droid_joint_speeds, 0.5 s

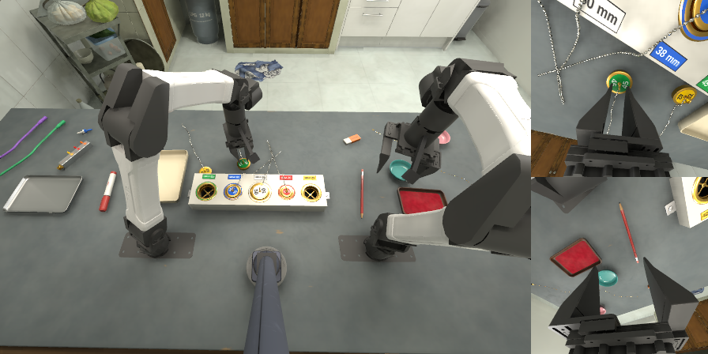R joints -12 -17 114 83 89 9, 210 -322 144, 2 1 -100, 36 93 1, 75. L joints 34 25 94 61 90 51, 328 80 34, 0 1 -100, -30 95 1, 23. Camera -92 1 629, 51 1 -86, 2 -100 0

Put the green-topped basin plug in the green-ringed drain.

[0.00, 0.00, 0.00, 0.00, 0.00, 0.00, 0.00, 0.00, 0.01, 0.04, -0.06, 0.00, 0.00, 0.76]
